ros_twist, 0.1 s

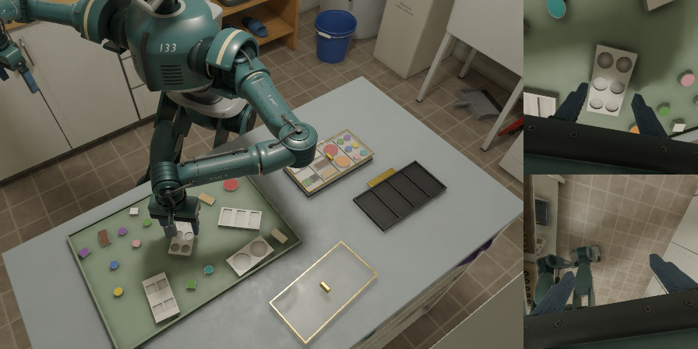R 310 -367 170, 0 0 -100, 0 -100 0, 110. L 444 278 48, -1 0 -100, 35 -94 0, 66. Base. Camera 812 702 958, -54 -28 -79, -47 88 0

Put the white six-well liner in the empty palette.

right_twist: {linear: {x: 0.000, y: 0.000, z: 0.000}, angular: {x: 0.00, y: 0.00, z: 0.00}}
right_gripper: {position: 0.110}
left_twist: {linear: {x: 0.011, y: 0.013, z: -0.016}, angular: {x: 0.00, y: 0.00, z: 0.00}}
left_gripper: {position: 0.066}
cmd_vel: {linear: {x: 0.000, y: 0.000}, angular: {z: 0.00}}
